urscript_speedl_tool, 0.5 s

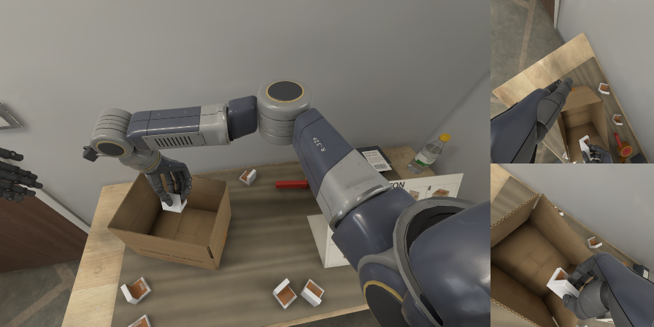R -191 498 297, 16 87 -46, 17 44 88, 9, tips 15 35 124, 21 59 126, 4 59 125, -13 54 122, -28 56 109. L -448 352 309, 86 39 35, 42 -91 -3, 29, tips 55 -104 75, 27 -145 95, 4 -150 106, -18 -145 97, -40 -122 85. Base. Head -20 50. Camera 803, 0 77 64, 100 0 0

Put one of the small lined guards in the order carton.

speedl(in_tool([-0.004, 0.019, 0.060, 0.00, 0.00, 0.00]), a=5) # right
rq_move(254) # right
set_thumb([0.000, 0.000, 0.000]) # right
set_index([0.000, 0.000, 0.000]) # right
set_middle([0.000, 0.000, 0.000]) # right
set_ring([0.000, 0.000, 0.000]) # right
set_little([0.000, 0.000, 0.000]) # right
speedl(in_tool([0.000, 0.000, 0.000, 0.00, 0.00, 0.00]), a=5) # left
rq_move(178) # left
set_thumb([0.000, 0.000, 0.000]) # left
set_index([0.000, 0.000, 0.000]) # left
set_middle([0.000, 0.000, 0.000]) # left
set_ring([0.000, 0.000, 0.000]) # left
set_little([0.000, 0.000, 0.000]) # left
set_base([0.000, 0.000, 0.000])
set_head([0.00, 0.00])
